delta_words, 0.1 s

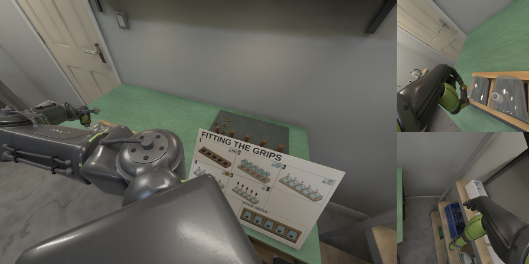R 521 110 -58, 0 100 0, 91 0 41, 96, tips 15 -12 123, 21 106 124, 4 106 125, -13 107 122, -28 104 102. L -570 512 563, -21 97 14, 30 19 -93, 6, tips 18 -32 106, 18 -61 108, 6 -45 62, -10 -43 56, -22 -42 51. Base. Head 66 46. Camera 616, 0 72 69, 100 0 0

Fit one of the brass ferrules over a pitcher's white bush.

R right 0 L left 2 down 3 tipnear 2 tipright 4 close 6t500497499i501507496m500500500r500500500l500500500 B500500500 E499500
